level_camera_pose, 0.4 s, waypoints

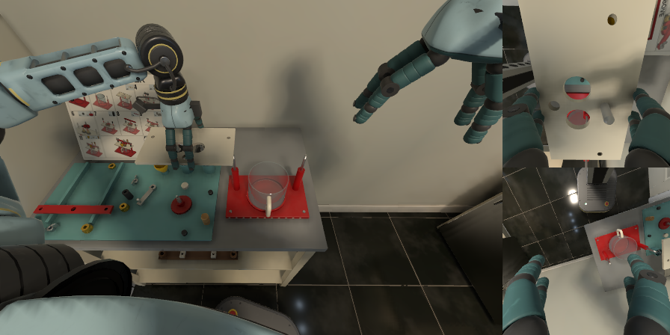R 220 164 221, 0 100 0, -95 0 30, 112, tips 19 -66 131, 19 66 131, -19 66 131, -19 -66 131. L -159 360 365, -1 100 0, 0 0 100, 112, tips 19 70 128, 19 -70 128, -19 -70 129, -19 70 128. Base. Camera 584, 0 78 63, 100 0 0
R555541305500600500405500530112t500500500i500500500m500500500r500500500 L460590341499600500500500600112t500500500i500500500m500500500r500500500 B500500500

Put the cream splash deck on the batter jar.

L494590337500600500501500600109t500477506i500535507m500538507r500462507
